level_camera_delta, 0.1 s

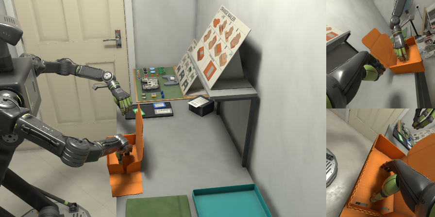R -219 1074 1267, 1 100 0, -3 0 100, 96, tips 15 -10 123, 21 104 125, 2 108 125, -13 104 122, -28 103 103. L -226 930 1501, 23 91 -34, -52 41 75, 0, tips 14 -48 122, 22 -51 126, 5 -50 125, -12 -51 122, -27 -53 109. Base. Camera 1850, -1 52 86, 100 1 0

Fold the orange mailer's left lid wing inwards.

R488505496498499501500t500501500i500500500m503496501r500499500l500500500 L500500500t506475486i497518491m500507496r500499500l500499500 B500500500
